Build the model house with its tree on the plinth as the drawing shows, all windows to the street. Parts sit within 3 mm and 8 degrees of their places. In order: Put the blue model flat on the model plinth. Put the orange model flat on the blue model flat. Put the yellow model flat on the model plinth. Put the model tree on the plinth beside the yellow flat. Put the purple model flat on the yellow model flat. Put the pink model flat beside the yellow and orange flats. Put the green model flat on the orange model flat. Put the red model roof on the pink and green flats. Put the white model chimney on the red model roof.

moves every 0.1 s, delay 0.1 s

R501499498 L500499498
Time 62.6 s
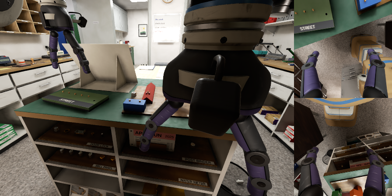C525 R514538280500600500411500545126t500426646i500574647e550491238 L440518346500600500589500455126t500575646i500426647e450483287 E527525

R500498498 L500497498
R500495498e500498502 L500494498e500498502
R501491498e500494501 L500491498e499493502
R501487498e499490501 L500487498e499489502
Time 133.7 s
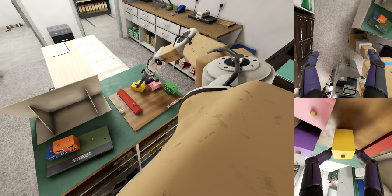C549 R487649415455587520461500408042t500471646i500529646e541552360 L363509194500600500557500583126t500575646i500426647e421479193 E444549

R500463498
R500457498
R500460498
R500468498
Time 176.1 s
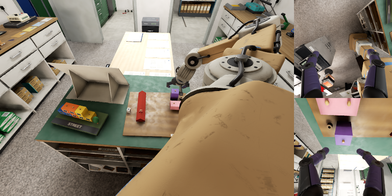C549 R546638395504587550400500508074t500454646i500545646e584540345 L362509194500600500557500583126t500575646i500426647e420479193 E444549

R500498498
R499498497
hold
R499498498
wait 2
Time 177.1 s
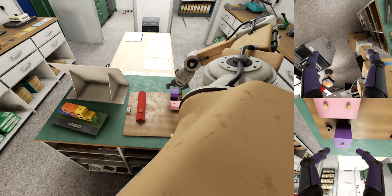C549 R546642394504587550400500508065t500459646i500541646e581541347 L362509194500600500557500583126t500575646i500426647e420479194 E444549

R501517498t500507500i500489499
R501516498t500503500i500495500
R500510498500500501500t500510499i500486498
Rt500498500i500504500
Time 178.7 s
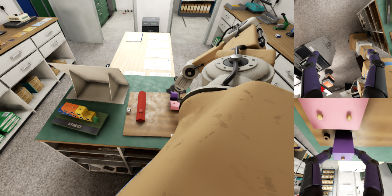C549 R546650393504587550400500508043t500471646i500530647e577543350 L362509194500600500557500582126t500575646i500426647e420479193 E444549

Rt500513496i500480494
Rt500517495i500474492
R500496498
R499485498500499500500t500518495i500474492
R495473497500497500500
R485465493500492500500
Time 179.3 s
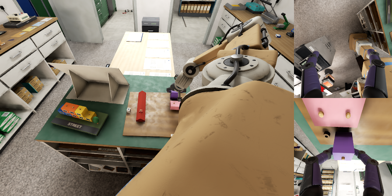C549 R545645393503587550400500506042t500471646i500530646e580541347 L362509194500600500557500582126t500575646i500426647e420479193 E444549

R473462489500488500500
R464466487500486500500
R458471486500485499500
R455476485500485499500
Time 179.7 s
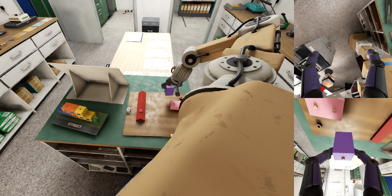C549 R530631388493587549401500487042t500471646i500530646e582539346 L362509194500600500556500583126t500575646i500426647e420479194 E444549

R453479483500486500500
R453482483500486500500
R452483483500485500500
R451485483500485500500
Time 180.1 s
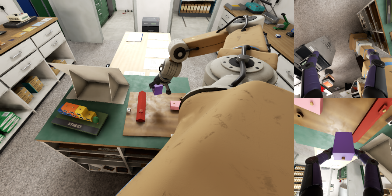C549 R510623382483587547406500465042t500471646i500530646e572541353 L362509194500600500557500582126t500575646i500426647e420479193 E444549

R452488483500486500500
R452490482500486500500e460499515
R451490482500486500500e458498513
R452491483500486501500e460498509
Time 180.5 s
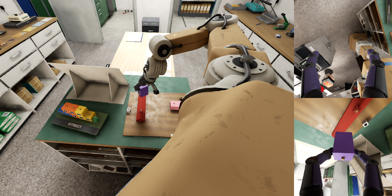C549 R488619375474587542416500446042t500471646i500530646e556541359 L362509194500600500557500582126t500575646i500426647e420479193 E444549

R452493482500486501500e459498508 Le498502501
R452493483500486500500
R451495482500486500500
R450497482500486500500
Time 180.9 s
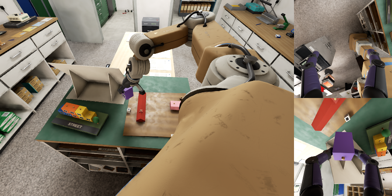C549 R467618368466587535429500430042t500471646i500530646e539540362 L363509194500600500557500582126t500575646i500426647e421479193 E444549

R450497482500486501500
R452498482500486501500
R452499482500485501500
R452502483501485501500
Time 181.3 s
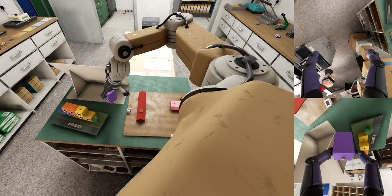C549 R445618360459587527445500416042t500471646i500530646e523541360 L363509194500600500557500582126t500575646i500426647e421479193 E444549

R451504483501485501500
R453506483500486500500e462503487
R456509484500486500500
R463511487500488501500
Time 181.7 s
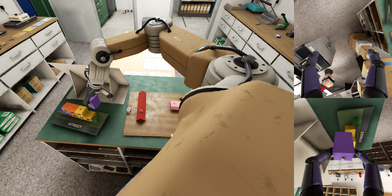C549 R424621353454587517465500406042t500471646i500530646e507543355 L363509194500600500557500582126t500575646i500426647e421479193 E444549

R474511491500490501500
R487506495
R497502498500498501500
hold
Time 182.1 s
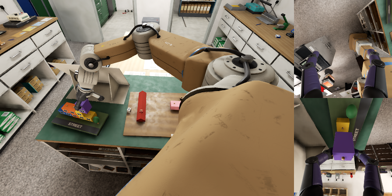C549 R416625351452587513474500403042t500471646i500530646e501546352 L363509194500600500557500583126t500575646i500426647e422478193 E444549

hold
R501498500
hold
hold
hold
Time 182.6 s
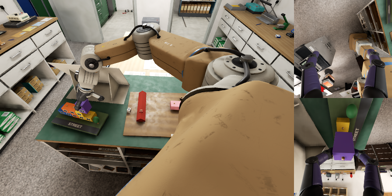C549 R416625351452587513474500404042t500471646i500530646e501546352 L363509194500600500557500583126t500575646i500426647e421479193 E444549

hold
hold
R502499500
R503499500
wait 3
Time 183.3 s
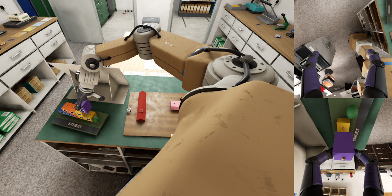C549 R417625351452587513474500404042t500471646i500530646e502546352 L363509194500600500557500583126t500575646i500426647e421479193 E444549

R503503500
R504509501
R503513501500499500500
R502514500
R500517500
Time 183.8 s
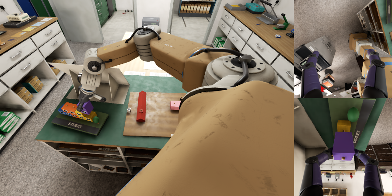C549 R417630352452587512475500403042t500471646i500530646e502549352 L363509194500600500557500583126t500575646i500426647e421479193 E444549

R498518500
R499516500
R501510499
R501505499
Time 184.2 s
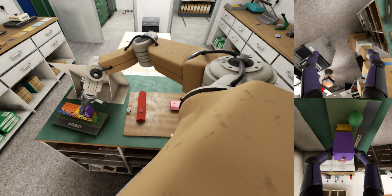C549 R417637352452587512475500403042t500471646i500530646e501553350 L363509194500600500557500583126t500575646i500426647e421478193 E444549

hold
hold
hold
Rt500513497i500480495
R502498500t500504499i500493499
